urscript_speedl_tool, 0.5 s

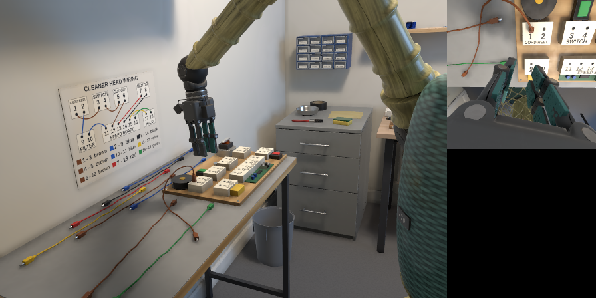R -76 335 1045, 8 99 -8, 70 0 71, 30. Camera 499, -2 31 95, 100 6 0

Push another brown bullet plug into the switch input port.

speedl(in_tool([-0.119, -0.020, 0.006, 0.26, -0.54, 0.87]), a=5)
rq_move(187)
